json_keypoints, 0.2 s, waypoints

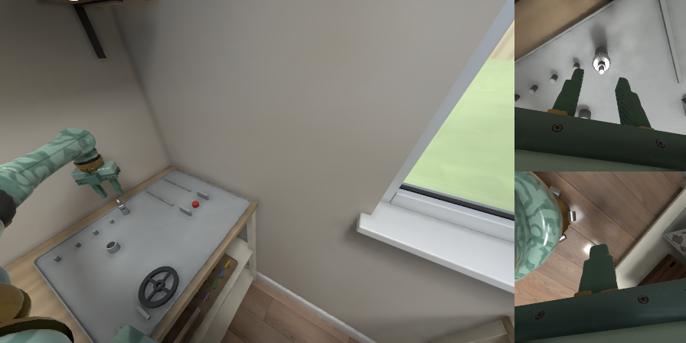R 151 -289 466, 19 -5 -98, 66 -73 17, 0. L 384 696 962, -1 0 -100, 64 -77 0, 40. Base. Head 20 38. Camera 135 29 1422, 74 27 -61, 34 -94 0
{"right": {"points": [127.4, -283.8, 583.5, 144.1, -282.2, 464.3, 157.4, -296.8, 467.6]}, "left": {"points": [384.5, 696.1, 1081.6, 403.0, 672.4, 961.6, 364.3, 718.8, 961.7]}, "base": [0.0, 0.0, 0.000], "head": [0.348, 0.662]}

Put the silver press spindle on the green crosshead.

{"right": {"points": [127.5, -283.9, 583.4, 144.2, -282.2, 464.1, 157.4, -296.9, 467.5]}, "left": {"points": [385.1, 695.5, 1053.1, 403.6, 671.7, 933.1, 364.9, 718.0, 933.2]}, "base": [0.2, -0.1, 0.000]}
